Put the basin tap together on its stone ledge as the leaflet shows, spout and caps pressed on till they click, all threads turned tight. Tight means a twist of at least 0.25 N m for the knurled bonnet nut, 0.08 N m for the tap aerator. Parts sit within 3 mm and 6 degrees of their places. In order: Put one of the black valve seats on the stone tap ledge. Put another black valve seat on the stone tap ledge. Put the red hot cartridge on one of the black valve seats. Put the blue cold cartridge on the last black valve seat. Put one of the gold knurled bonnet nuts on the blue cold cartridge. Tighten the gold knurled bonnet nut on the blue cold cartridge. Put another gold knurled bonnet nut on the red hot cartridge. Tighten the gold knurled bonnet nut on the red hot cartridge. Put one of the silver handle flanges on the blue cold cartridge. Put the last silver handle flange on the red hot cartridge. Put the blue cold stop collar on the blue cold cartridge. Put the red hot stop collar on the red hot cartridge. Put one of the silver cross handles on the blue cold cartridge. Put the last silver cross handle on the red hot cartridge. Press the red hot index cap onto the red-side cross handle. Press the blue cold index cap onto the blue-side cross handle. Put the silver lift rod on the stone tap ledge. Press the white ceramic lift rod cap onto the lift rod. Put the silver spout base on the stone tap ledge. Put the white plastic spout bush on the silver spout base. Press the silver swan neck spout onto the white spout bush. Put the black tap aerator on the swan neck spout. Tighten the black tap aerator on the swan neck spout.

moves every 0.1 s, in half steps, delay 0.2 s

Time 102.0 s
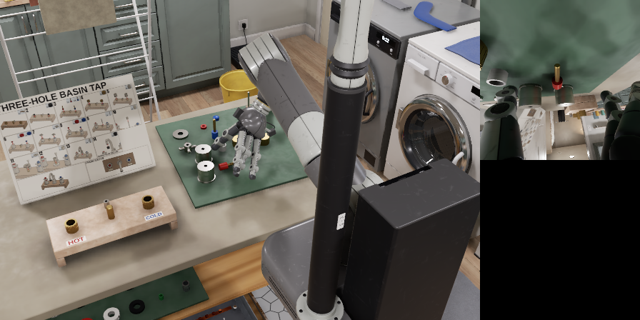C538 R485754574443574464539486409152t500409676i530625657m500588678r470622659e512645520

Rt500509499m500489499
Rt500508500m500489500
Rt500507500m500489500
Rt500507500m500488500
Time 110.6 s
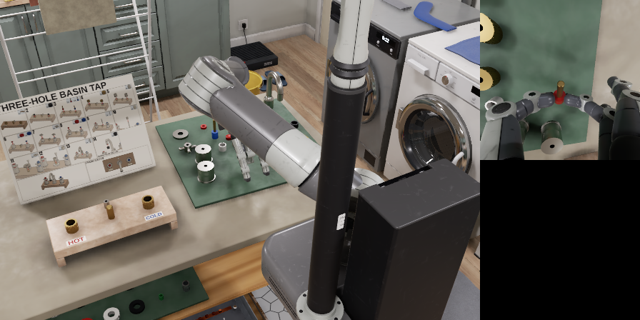C538 R501752569521598492531486406014t500479657i530595676m500517660r470595676e479644485

R522504495512498462500
R521506493512498462500
R524508494512498462500
R524510494512498462500
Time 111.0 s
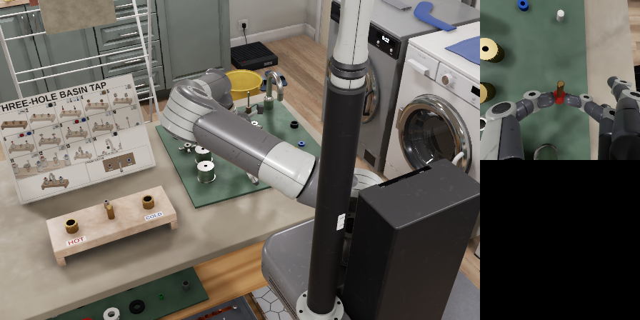C538 R507753568547588501528486405014t500479657i530595676m500517660r470595676e469656475

R524512494512498462500
R522516495511498465500
R516514496508498473500
R512510496504498482500
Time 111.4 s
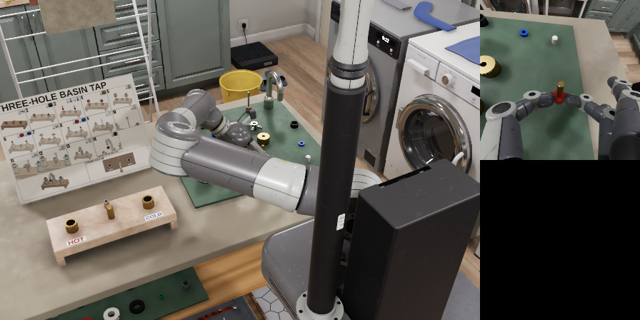C538 R513755567569572509526487404014t500479657i530595676m500517660r470595676e462673468

R505504497502500492500
hold
R500500500500500500500
hold
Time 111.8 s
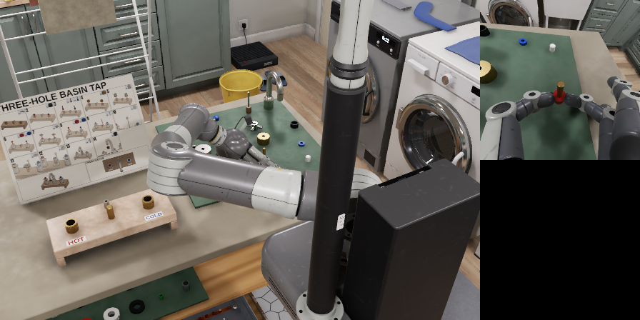C538 R514756567575566511526488404014t500479657i530595676m500517660r470595676e461679465

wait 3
R500508500
R500516500
R501520502
R501516502
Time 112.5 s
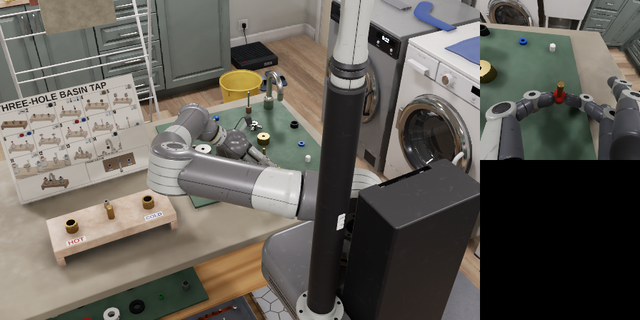C538 R514758567574566511526488404014t500479657i530595676m500517660r470595676e461680466

R502508499
hold
hold
R500500500
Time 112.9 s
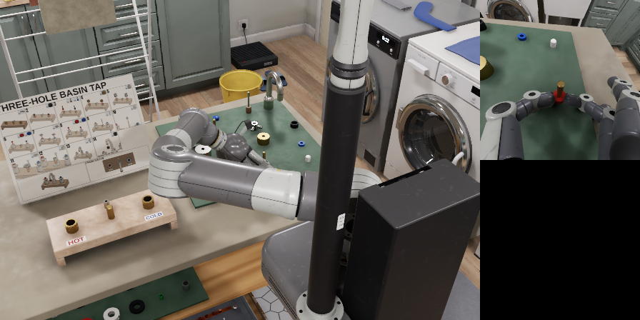C538 R514761567575566511525488404014t500479657i530595676m500517660r470595676e461682466

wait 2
R500500500t500505498m500491496
Rt500500501m500499500
Rt500498500m500501500
Rt500497500m500503500
Rt500496499m500504499
Rt500492500i500508496m500509500r500508496
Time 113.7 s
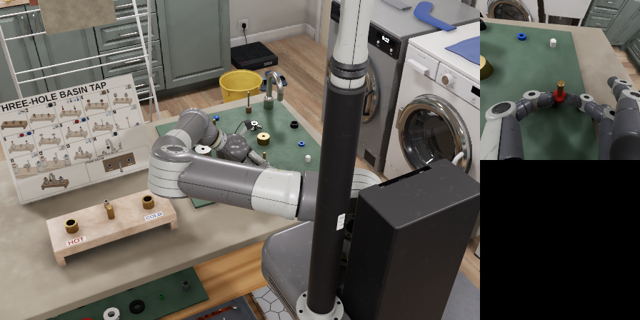C538 R514761567574566511526488404017t500478658i530595676m500518660r470595676e461682466

Rt500494500i500519490r500518490
Ri500520488r500520488
Ri500518488r500518488
Ri500512491r500513490
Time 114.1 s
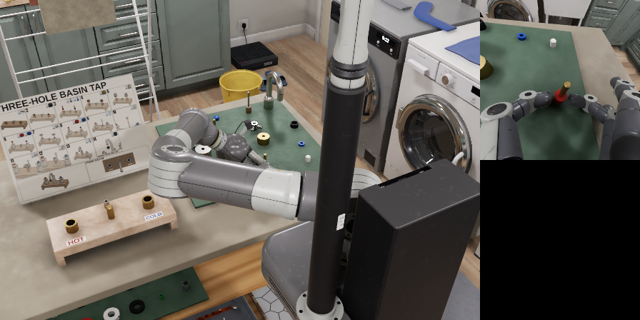C538 R514761567574566511526488404031t500471658i530608670m500526660r470607670e461682466

Ri500508493r500509493
Ri500504496
Rr500502498
hold
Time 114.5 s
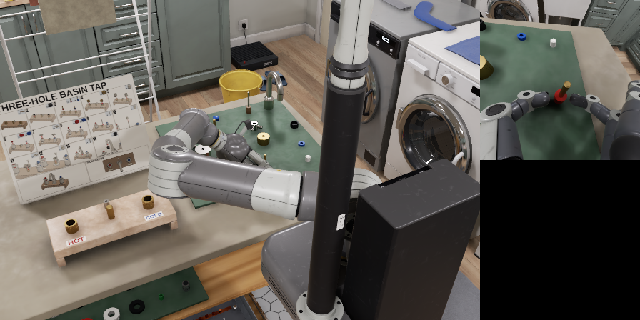C538 R514761567574566511526488404034t500470658i530622659m500527660r470624658e461682466

Rr500501499
Ri500501500r500503497
Rr500505496
hold
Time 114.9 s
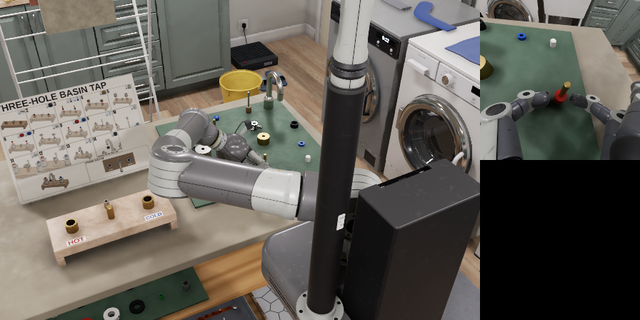C538 R514761567574566511526488404034t500470658i530625657m500527660r470622660e461682466

Rr500503498
R500494500
R500482500
R502476499491494505500
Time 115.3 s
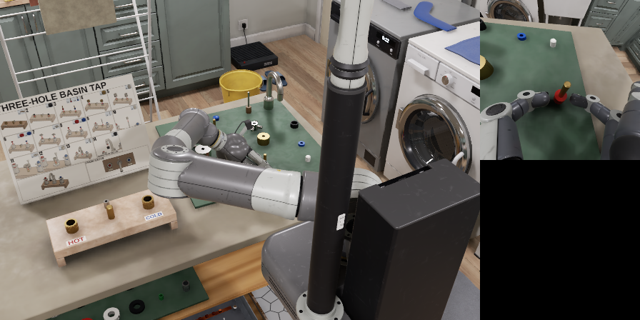C538 R514760567574566511526488404034t500470658i530625657m500527660r470625656e461681466

R502482499478482514500
R503490501468472521500
R504494500466466525500
R503494501468462526500
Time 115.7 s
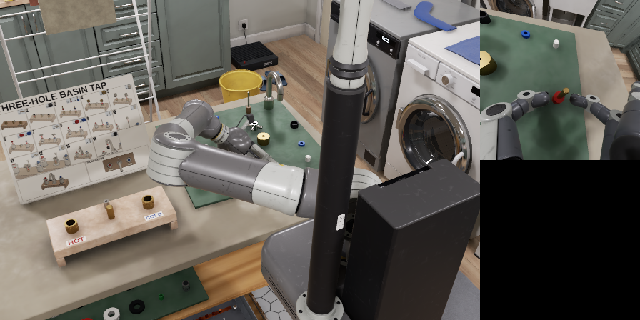C538 R515757567567574510539477411034t500470658i530625657m500527660r470624658e463669468

R503494501468460526500
R504494500470460525500
R503496501473460526500
R502496499476458527500
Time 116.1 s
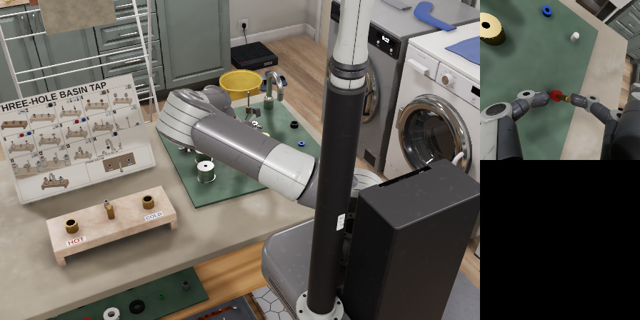C538 R515756567549587508568467435034t500470658i530625657m500527660r470624658e473648476

R504496500478456527500
R504496500481456528500
R504496500482456530500
R504496500484454529500
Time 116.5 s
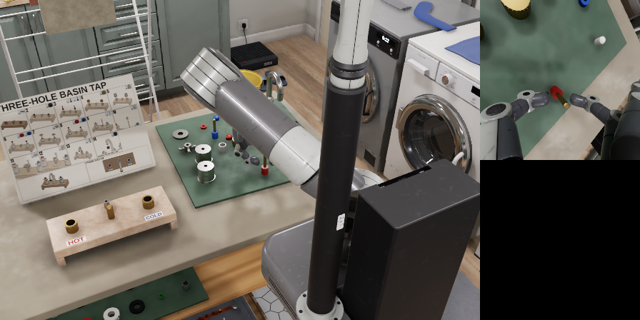C538 R515756567531595505589473463034t500470658i530625657m500527660r470624658e483635482

R505496502488454529500
R503496501492458527500
R504496498494464523500
R502496499497476515500
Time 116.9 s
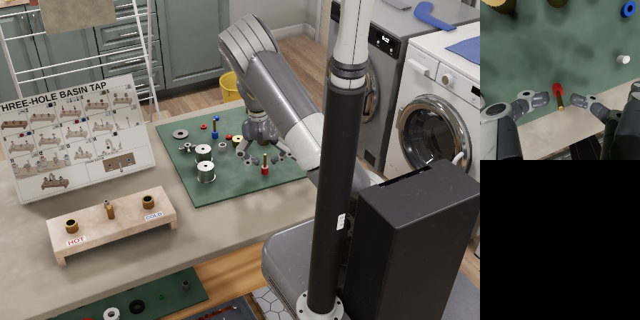C538 R515755567507600501600493503034t500470658i530625657m500527660r470624658e506620493

hold
R500500500499500503500
hold
hold
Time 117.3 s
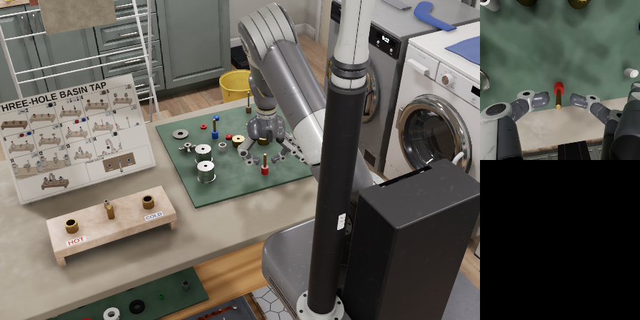C538 R515754567500600500599500514034t500470658i530625657m500527660r470624658e512617495

R500500500500500500500
hold
hold
R502500499
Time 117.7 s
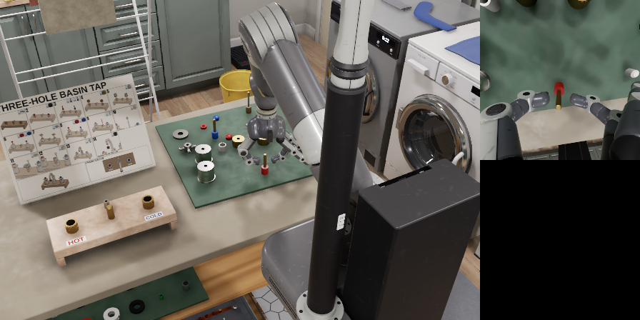C538 R515754567500600500599500514034t500470658i530625657m500527660r470624658e512617495

R500504500
R500512500
R498518501
R500520500
R500514500
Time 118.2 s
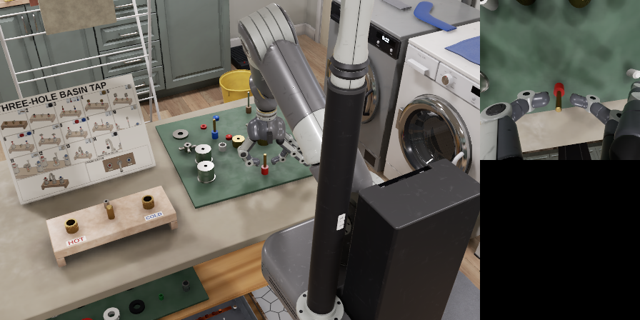C538 R515757567500600500599500514034t500470658i530625657m500527660r470624658e512618497

R500506500
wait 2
Rt500505500m500495500r500501499
hold
Rm500495500
